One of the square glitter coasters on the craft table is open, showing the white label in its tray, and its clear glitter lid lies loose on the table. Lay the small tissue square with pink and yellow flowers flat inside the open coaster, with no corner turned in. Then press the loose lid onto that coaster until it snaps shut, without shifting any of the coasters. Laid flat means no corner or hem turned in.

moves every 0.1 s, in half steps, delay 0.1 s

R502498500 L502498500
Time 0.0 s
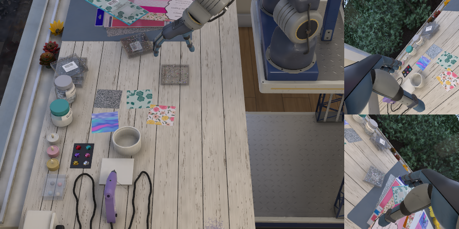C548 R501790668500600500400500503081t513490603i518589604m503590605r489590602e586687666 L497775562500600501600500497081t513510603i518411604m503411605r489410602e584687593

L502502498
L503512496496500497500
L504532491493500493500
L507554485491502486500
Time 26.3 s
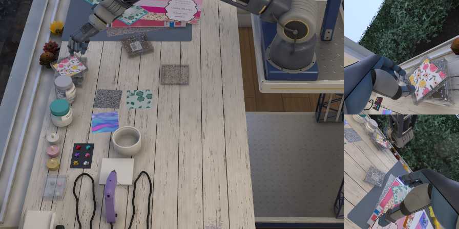C548 R501790668500600500400500503081t513490603i518589604m503590605r489590602e586687667 L413830623480597486581524554015t512480605i513441605m505464562r492466555e509746617

hold
L500498498
hold
hold
L502498498t500501500i500498501m500500501
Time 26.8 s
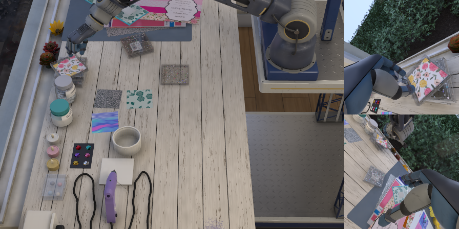C548 R501790668500600500400500503081t513490603i518589604m503590605r489590602e586687666 L413830622482598489582521553015t512480605i513441605m505464562r492466555e508746615

Lt500507501i500491502m500499510r500501504
Lt500518501i501484501m499492526r499500521
Lt500525499i503476499m497468539r498478542
Lt500524497i503479497m498450532r498454543
Lt500516498i504486498m499455517r499445525
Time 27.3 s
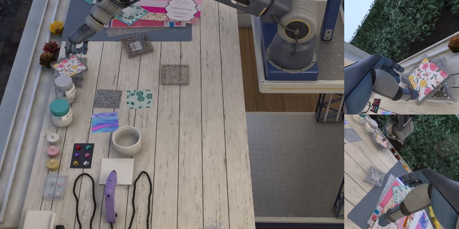C548 R501790668500600500400500503081t513490603i518589604m503590605r489590602e586687666 L413830622482598489582521553052t512499605i514421606m504448597r491460588e508746615

Lm500476503
Lm501490500r500483498
Li501499500r500494499
L504502503501504494500m500497500
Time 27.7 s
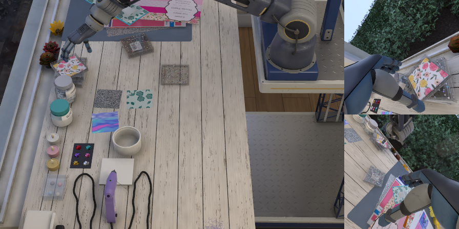C548 R501790668500600500400500503081t513490603i518589604m503590605r489590602e586687666 L413830622482598489582521553081t512510603i517411604m503412606r490412603e508746615

L506512509503510484500
L509522514505516476500
L511528516504518472500
L511530516503516476500
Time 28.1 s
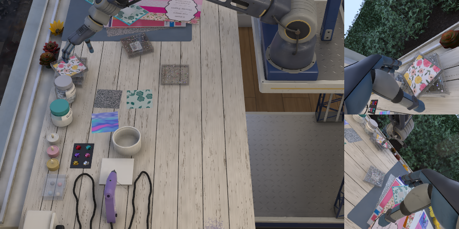C548 R501790668500600500400500503081t513490603i518589604m503590605r489590602e586687666 L414834625494600492589509546081t512510603i518411604m503410606r490410603e506749611

L509536514503510484500
L506534509502506492500
L504528503
L502518500500502498500
